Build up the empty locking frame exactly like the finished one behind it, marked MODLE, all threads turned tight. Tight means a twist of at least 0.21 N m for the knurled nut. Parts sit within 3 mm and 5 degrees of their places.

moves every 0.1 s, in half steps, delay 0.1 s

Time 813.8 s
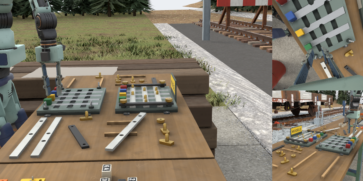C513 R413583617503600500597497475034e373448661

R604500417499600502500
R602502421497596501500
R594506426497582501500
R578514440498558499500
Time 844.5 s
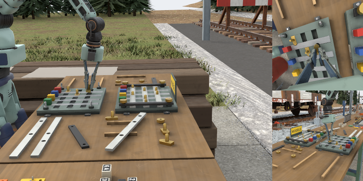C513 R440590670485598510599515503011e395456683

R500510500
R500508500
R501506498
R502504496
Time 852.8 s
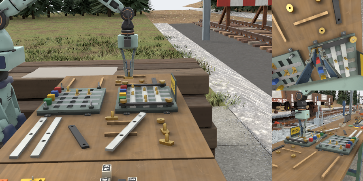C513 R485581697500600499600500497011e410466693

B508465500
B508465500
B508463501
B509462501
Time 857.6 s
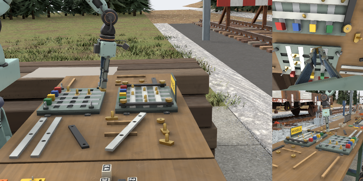C513 R455581639486599505527508404011e409449617

R424516566502540505500
R444526549503526504500
R469530529
R489528508502504501500
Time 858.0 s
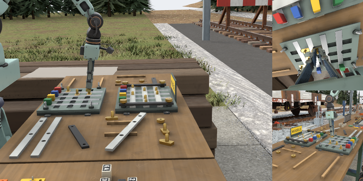C513 R440585652484598510501510400011e401448622

R500516500
hold
hold
R500500500
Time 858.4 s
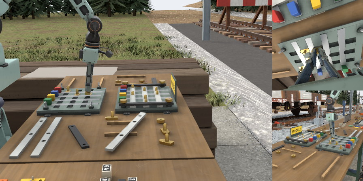C513 R439588653484598510499510401011e402450623

hold
R497500496502498501500
R494502494
R496506495
R499510497
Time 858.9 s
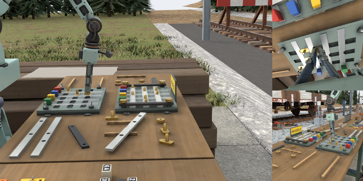C513 R439589652484598511500511401011e403450623

R499512497
R498510499
R498510499
R500508500
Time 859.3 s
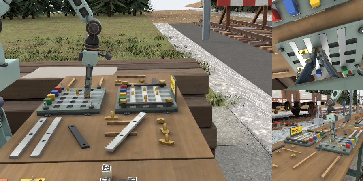C513 R438591652484598511500511401011e404451623

R503506499
R504504497
R503504495498500499500
R501504498495500493500
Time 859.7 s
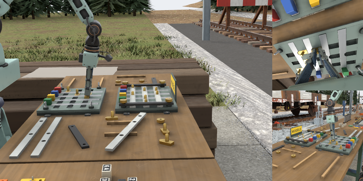C513 R439592651484598511500511401011e405452624

R497506501491500486500
R496506503490500485500
R496506503491500486500
R495508504491500486500
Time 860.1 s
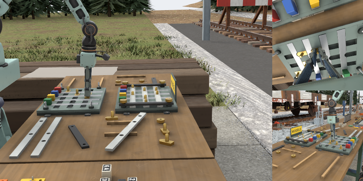C513 R438594652491599505501505400011e400452628

R495506504492500489500
hold
hold
hold
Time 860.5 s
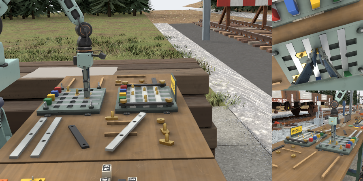C513 R437595652499600500501500400011e394452632

hold
R500500500501500498512
hold
hold
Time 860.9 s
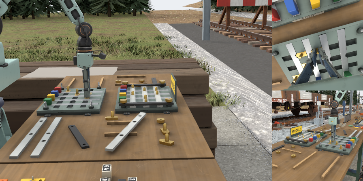C513 R437595652499600501501501400012e394452632

hold
R500492500
R500474500
R504458493500498500511
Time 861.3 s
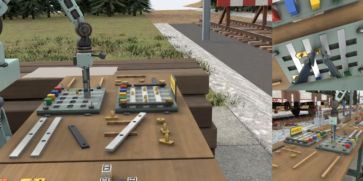C513 R437595652499600501501501400023e394452632

R517450477500494500500
R535456455499486502500
R557472428499476502500
R569488410499468502500
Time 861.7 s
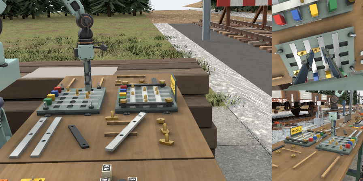C513 R441585647500600501507501400034e393446625

R573496403500462500500e554498454
R573500403500456500500
R570502404497452501500
R573500403497448501500
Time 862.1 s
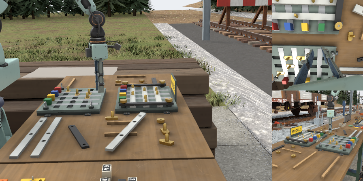C513 R457583627499600501534501406034e404445615

R573500403500446500500
R573500403500444500500
R573502403500442500500
R572500405500442500500
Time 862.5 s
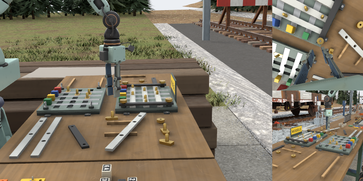C513 R473583606499600500568501427034e417447601

R572500405500444500500
R575500404499444497500e539528439
R573502403501444498500e539532439
R571502406500448500500e539536437
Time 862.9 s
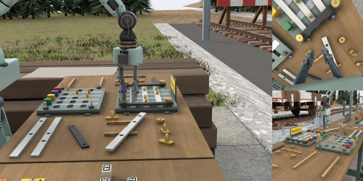C513 R489583585499600500592501462034e427453587

R572500405500450500500e538542434
R571502406500454500500
R569504410501460498500
R564508419499468497500
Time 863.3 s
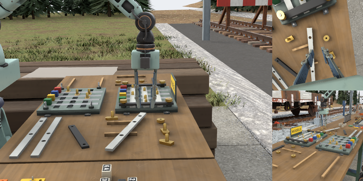C513 R505584565499600500600501498034e435462573

R553514431499476497500
R540520451498484499500
R521522473
R510518490499498497500
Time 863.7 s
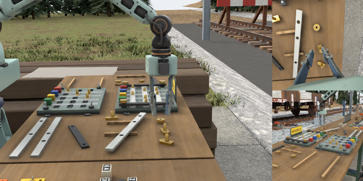C513 R516586550499600500599501517034e441474563

R504508497
hold
R500500500500500500500
R500500500
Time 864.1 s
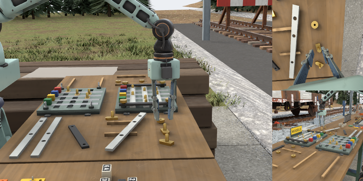C513 R518589548500600500598500518034e442476562

hold
R500506500
R502518501500498500500
R504530502
R506536501500498500500
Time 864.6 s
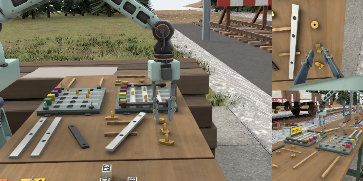C513 R518590548500600500598500518034e443478562

R504534500500498500500
R502524501
R500514500
hold
